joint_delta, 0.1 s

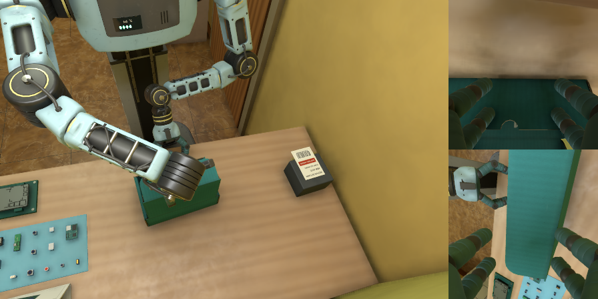R joints 85 9 -88 53 102 -107 43, 492 -67 259, -43 -2 -90, 90 5 -43, 65, tips 18 -40 131, 19 41 131, -19 40 131, -19 -40 131. L joints 19 18 -83 108 -16 -87 -8, 336 -13 52, 60 -2 -80, 4 100 0, 64, tips 19 40 131, 19 -40 131, -19 -41 131, -19 40 131. Torso joints 757. Base. Camera 791 -126 915, -43 29 -86, 40 91 11

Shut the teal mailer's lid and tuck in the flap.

R474454494405497517502499t500501500i500500500m500501500r500500500 L501491495486491509504501t500500500i500500500m500500500r500500500 B500500500
